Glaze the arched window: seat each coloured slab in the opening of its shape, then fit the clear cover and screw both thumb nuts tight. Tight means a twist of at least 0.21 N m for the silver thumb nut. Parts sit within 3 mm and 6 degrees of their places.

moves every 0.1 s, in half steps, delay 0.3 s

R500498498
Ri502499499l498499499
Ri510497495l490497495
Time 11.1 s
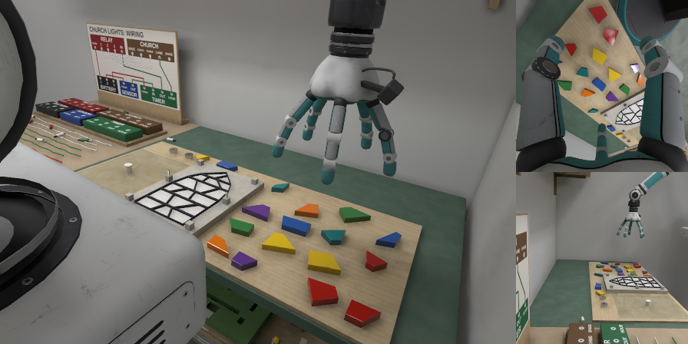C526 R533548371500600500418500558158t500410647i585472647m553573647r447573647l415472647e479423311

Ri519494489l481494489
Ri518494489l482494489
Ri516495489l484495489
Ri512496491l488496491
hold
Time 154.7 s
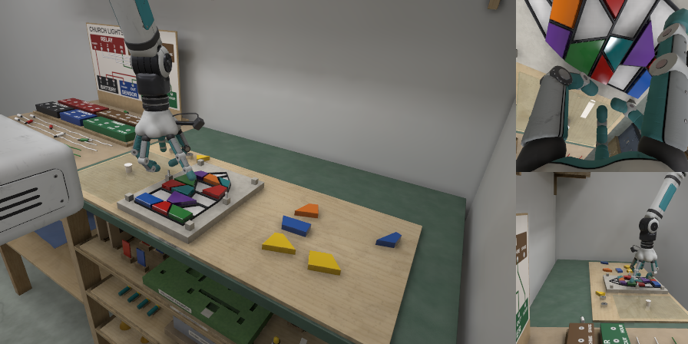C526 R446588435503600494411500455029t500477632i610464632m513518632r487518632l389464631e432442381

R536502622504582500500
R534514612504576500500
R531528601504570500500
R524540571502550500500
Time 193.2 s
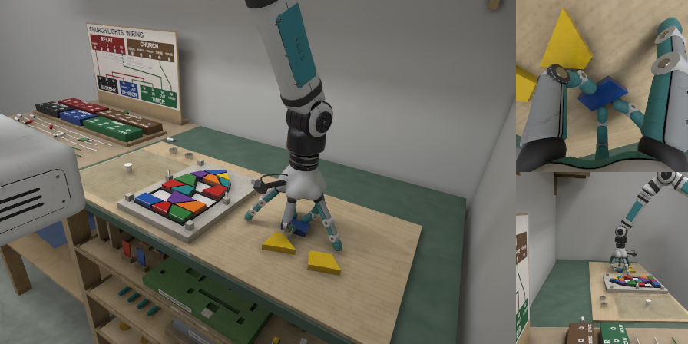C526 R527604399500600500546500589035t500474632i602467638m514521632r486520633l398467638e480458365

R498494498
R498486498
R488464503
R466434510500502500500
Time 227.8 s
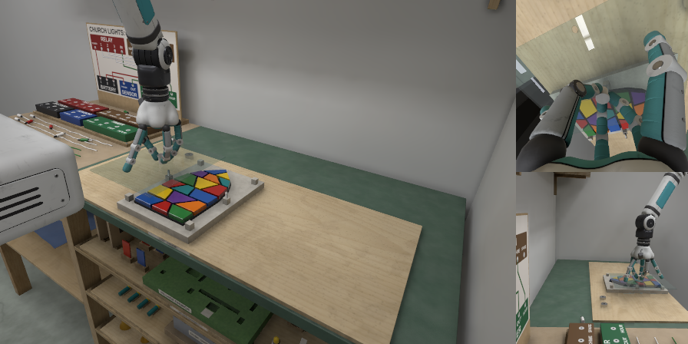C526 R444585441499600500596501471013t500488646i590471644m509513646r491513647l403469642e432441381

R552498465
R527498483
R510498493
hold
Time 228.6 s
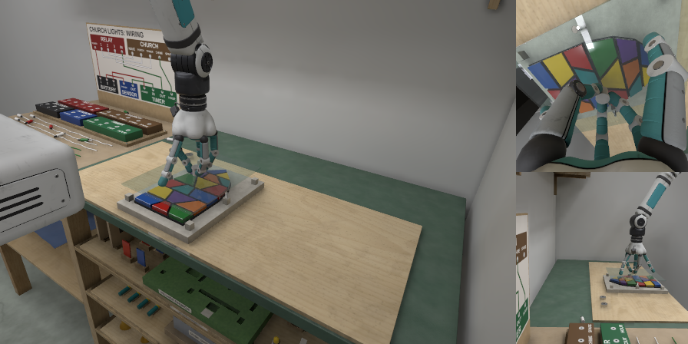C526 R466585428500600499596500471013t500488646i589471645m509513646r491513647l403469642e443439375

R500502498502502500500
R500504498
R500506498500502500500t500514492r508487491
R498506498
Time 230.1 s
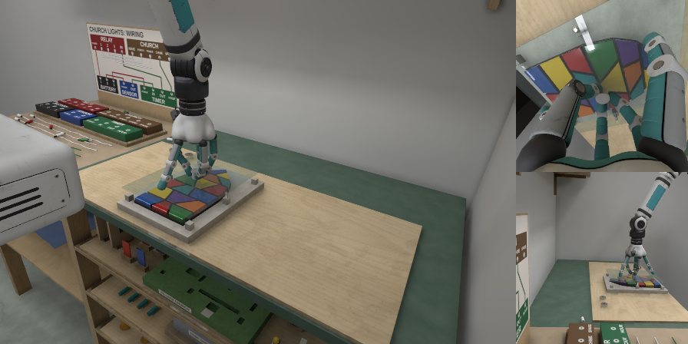C526 R466588428500600500595500470013t500487647i589471645m509513646r491512647l403469642e443440376

R500504498
R500506496
R500506496
R502506498
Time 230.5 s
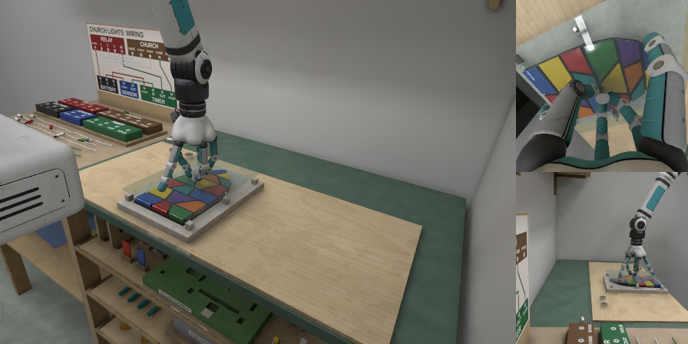C526 R466589428500600500595500470013t500487647i589471645m509513646r491512647l403469642e444441377

R502506498
R500506496m491488492
R500502496
R500500498
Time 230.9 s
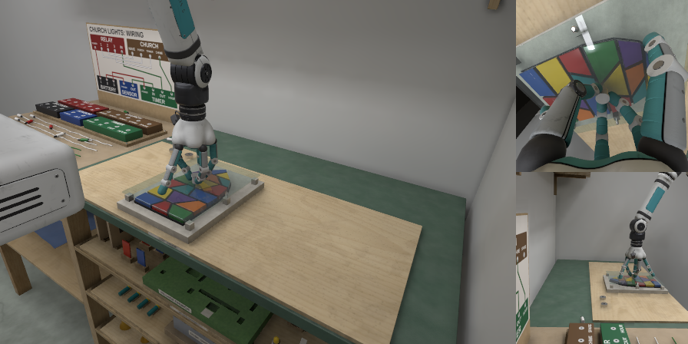C526 R466591428500600500595500470013t500487647i589471645m509513646r491512647l403468642e444442378

hold
hold
R500500496t500511494m494491494r506491494
Rt500504498m498497498r502497498l499500500
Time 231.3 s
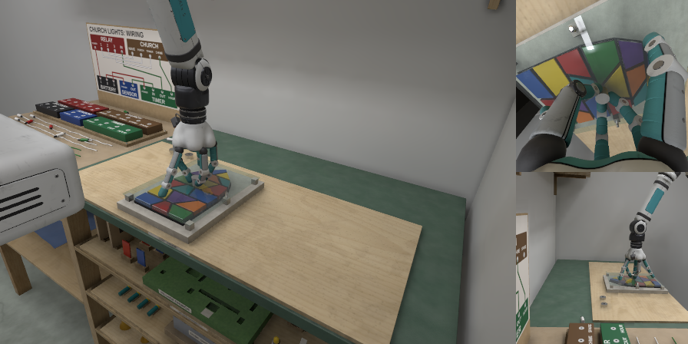C526 R466593428500600500595500470013t500487647i589471645m509513646r491512647l403468642e445443379

Rt500499500m500501500r499500500
hold
R500498498t500499500m500501500r499500500
R500494498r500501500l501500501
R500488498t500497499i502500499m502502499r498503499l500500501
R502478496t500491499i509497496m504505499r496506499l495498496
R502464496t500487499i512496493m507509499r494509499l490497492
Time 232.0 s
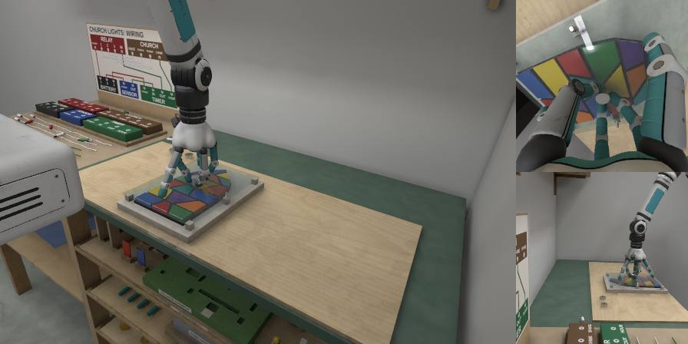C526 R466593428500600500595500470017t500485647i589471645m510514647r490514647l402469641e444443379

R500454498t500487500i515495490m508510500r493510500l492497494
R500456498t500491500i512496491m506508500l492497494
R500464498i511496492m503504501l490496491
R502478498l493498494
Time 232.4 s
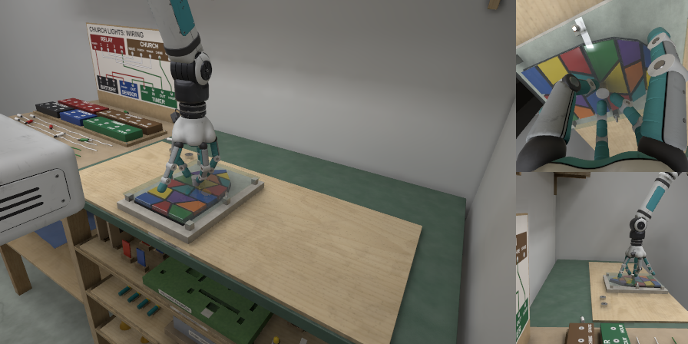C526 R466589428500600500595500470027t500479646i595469642m513518646r487517646l401468641e443440376

Ri504499497l494498494
Rm499499500l496499496
Ri501500499l496499496
Rl497499497
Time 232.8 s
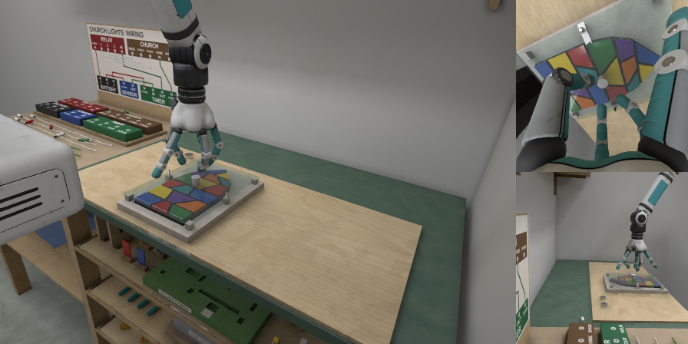C526 R466581428500600500595500470048t500468646i610464631m519526646r481526646l393465634e442436372

Rt500492503i497501503m505507503r496506503l501500500
Rt500477505i489503508m516522505r485521505l509503506
Rt500459504i480506513m525534503r474535503l516505510
Rt500452498i478507513m528539497r474536498l515505509
Rt500468496m520528495r480528495l509503504
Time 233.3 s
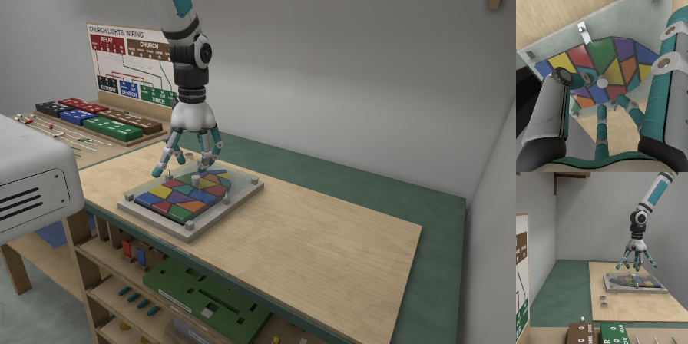C526 R466581428500600500595500470057t500463648i610464632m521529648r479529648l394465635e442436372

Rt500482495i492503504l503501500
Rt500493497l499500498
Rl498499498
Rt500499500l497499497
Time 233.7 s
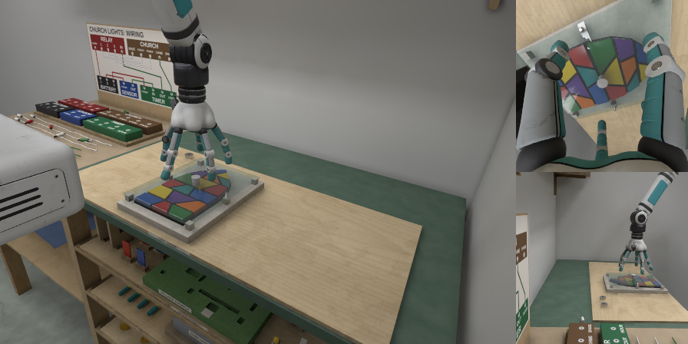C526 R466581428500600500595500470156t500414648i588471646m551570648r450569648l415472648e442436372

R500498498500498500500t500509500i496501500m498498499r502498499l500500497
R498498502500496500500t500513501i493502501m496495500r504495500l503501497
R497498512500484500500t500512500i491503500m495493500r505493500l507502497
R494498530500468500500t500508500i490503500m495492500r505492500l506502498
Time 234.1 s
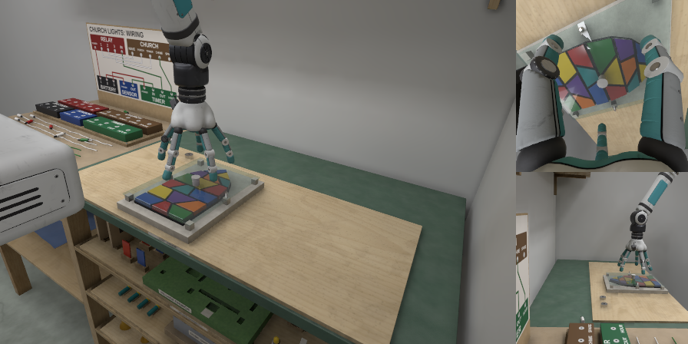C526 R466581428500600500595500470158t500409646i586472646m553573647r447573647l418473650e442436372

R490498545502452500500t500506500i490503500m494491500r506491500l507502499
R487500551502444500500t500504499i490503499m494492499r506491499l508503499
R485498555500440500500t500504499i490503499m494492499r506491499l509503499
R485498557500440500500t500505500i490503500m494492500r506491500l510503500
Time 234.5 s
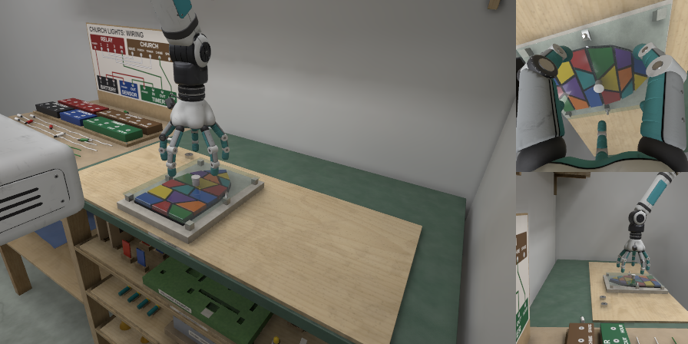C526 R465581433500600499599500487139t500425647i574476647m546563647r454563647l425476647e441438374

R487498557500440502500t500506500i490503500m494491500r507491500l510503500
R487498555500440502500t500507500i490504500m493491500r507491500l511503500
R487498555502440500500t500508500i489504500m493490500r507491500l511504500
R485498557502440500500t500508500i489504500m493491500r507491500l511504500
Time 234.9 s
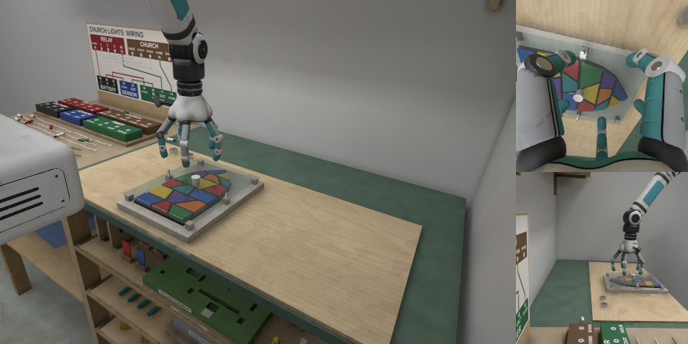C526 R462581445500600499595500531118t500431647i562480647m539553647r461552646l436479647e439442380

R485498557502440500500t500508500i489504500m493490500r507491500l511504500
R487498557500440500500t500508500i489504500m493490500r507490500l511504500
R487498555500440500500t500509500i489503500m493490500r507490500l511504500
R485498555502438500500t500510500i488503500m493491500r507491500l511503500
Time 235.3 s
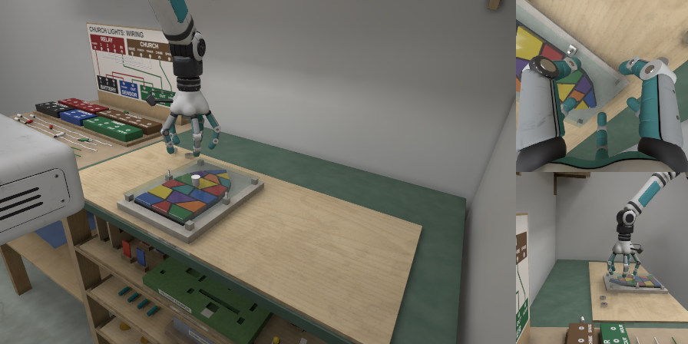C526 R459581456500600500575500566096t500439647i551484647m531543647r469543646l448483647e438448386

R487498557502438502500t500511500i490503500m494492500r506492500l511503500
R487498557500440502500t500511500i495502500m497496500r503496500l505501500
R487504557500440500500t500511500i496501500m498497500r502497500l505502500
R485516555502440500500t500510500m499498500
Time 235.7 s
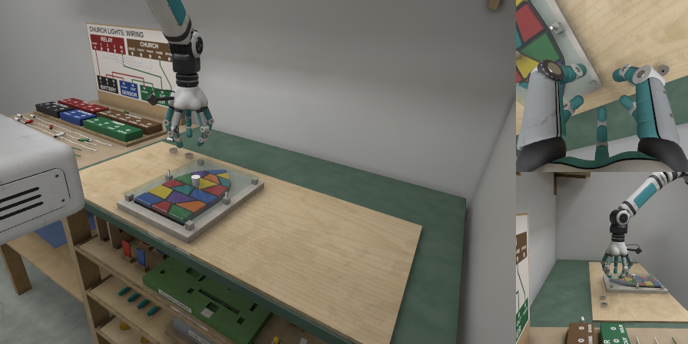C526 R455581471500600500533500594067t500452647i536488647m522531647r478530647l462488647e436455391

R487534553502442500500t500504498i491503497m494492497r505492497l509503497
R488558547502450500500t500501500i499500500m499499500r500499500l501500500
R492566534502462500500t500502500
R495556516502480500500t500505499i495502498m497496498r503496498l505502498
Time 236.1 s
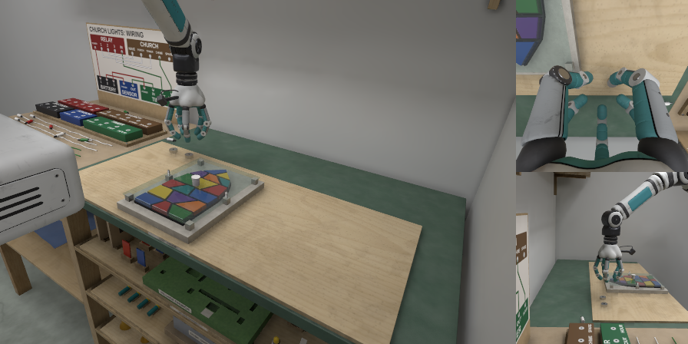C526 R452584483500600499489501599051t500465647i531490647m519527647r481527646l469490647e435465398

R498534504502492500500t500500501i502500501m501502501r499502501l499500501
R500514498t500499500i501500500m501501500r500501500l499500500
R502502496t500499501i504499501m503503501r498504501l496499501
Rr499502501
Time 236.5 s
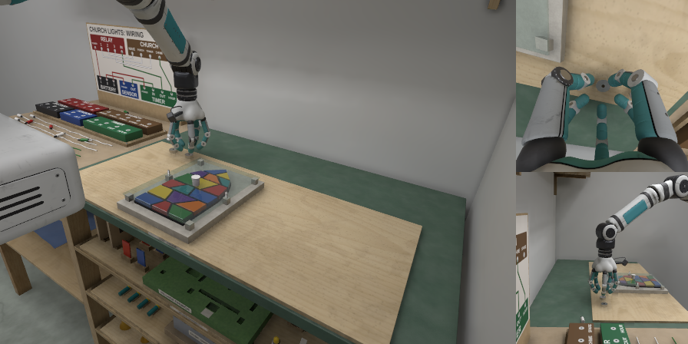C526 R450597490500600499466501594043t500468645i527491645m516523645r483523645l473491645e434480404

hold
hold
R498504496t500503500i498501500m498498500r501498500l503501500
R498510496500502500500t500506500i494502500m496495500r504495500l506502500
R498516496t500509500i491503500m494493500r505492500l509503500
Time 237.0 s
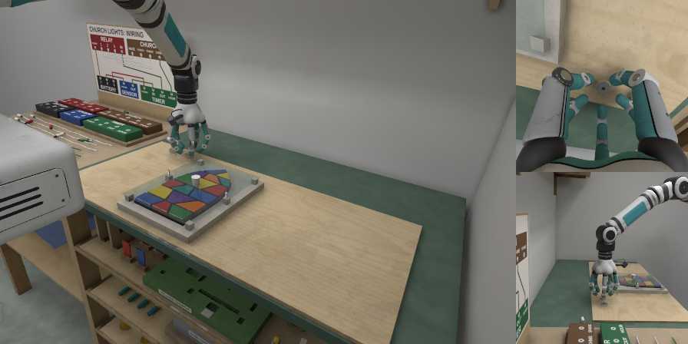C526 R451598490500600500465500594049t500467647i530490646m519526646r481526647l469490646e434482404

R500518498t500511500i489503500m494491500r506491500l510503500
R500514498t500511500i489503500m493491500r507490500l511503500
R500506498t500502499i498501499m499498499r502497498l503501499
Rt500504497i494502496m496494496r505494496l507502496
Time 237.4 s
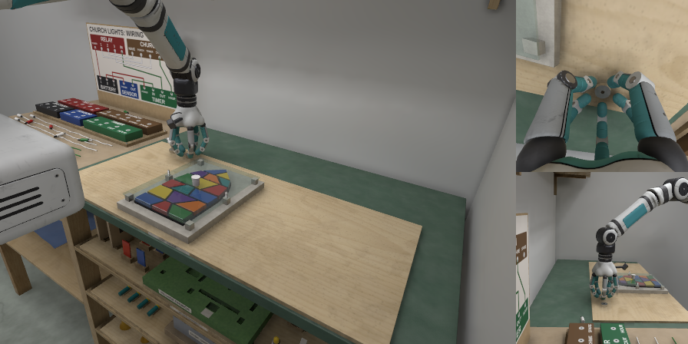C526 R450601490500600499466501594035t500475647i524492647m515521646r485521647l476492647e434483405

Rt500508496i490503494m493491494r507491494l510504494
Rt500509496m492490494r507490494l511504494
Rm493491495r506491495l510504495
hold
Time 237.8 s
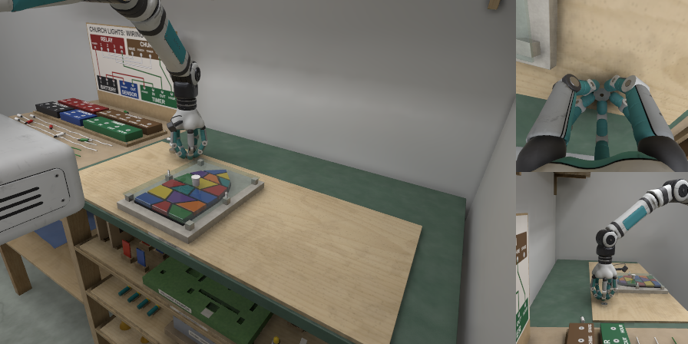C526 R450603490500600499466500594024t500480646i518494645m512516646r489516646l481494646e434485405

hold
R500490498
R502478494500498500500
R509450480502488500500
R520426459502472500500
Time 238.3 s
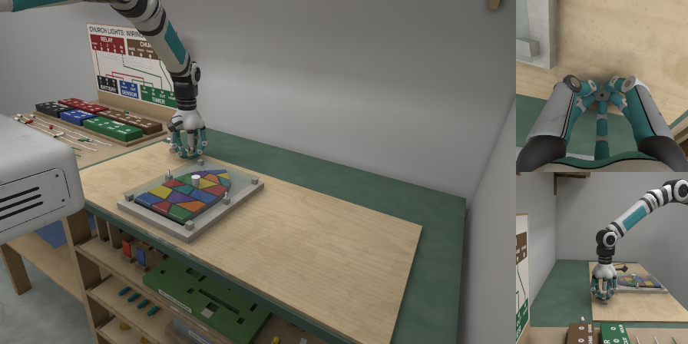C526 R450603490500600500466500594023t500481646i518494645m512516646r489515646l482494646e434485405

R534424428500450500500
R545442404498432500500
R552466389498422500500
R554486387500418500500
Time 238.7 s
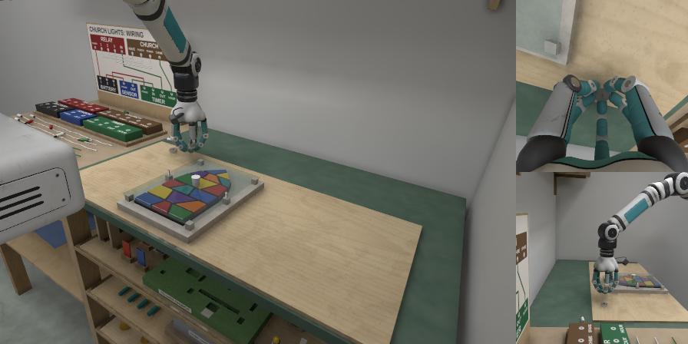C526 R452593486500600500457500590022t500481646i518494645m512516646r489515646l482494646e435474402

R554498385500418500500
R552498385498418500500
R552498385498418500500
R554498387498418500500
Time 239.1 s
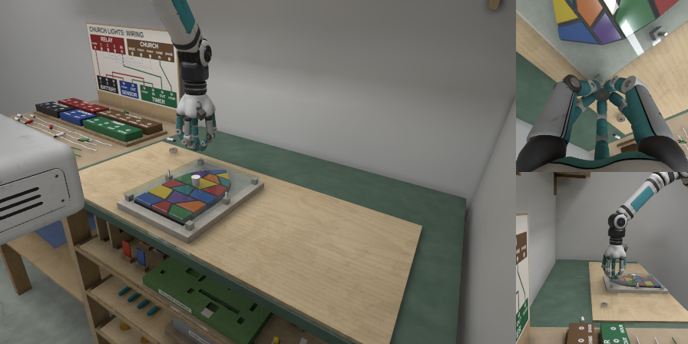C526 R461586467500600500420500560022t500481646i518494645m512516646r489515646l482494646e440455390

R554498385500418500500
R552498387500418500500
R549502395500424498500
R541506410500434498500i491502496m493491494l509505495
